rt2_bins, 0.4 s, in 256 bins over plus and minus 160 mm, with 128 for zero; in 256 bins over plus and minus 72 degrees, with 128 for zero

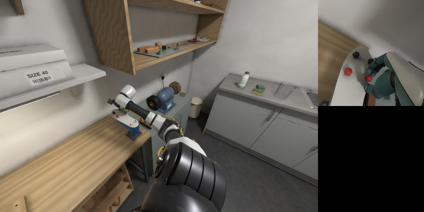R 496 -564 1025, -1 -1 -100, 89 -46 0, 22, tips 15 28 124, 24 65 125, 6 66 126, -10 39 65, -22 39 59. Base. Camera 27 -87 1535, 31 -74 -60, -92 -39 0

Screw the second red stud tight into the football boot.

0 128 128 127 128 128 192 197 128 128 128 128 128 128 128 128 128 128 129 129 128 128 128 128 128 128
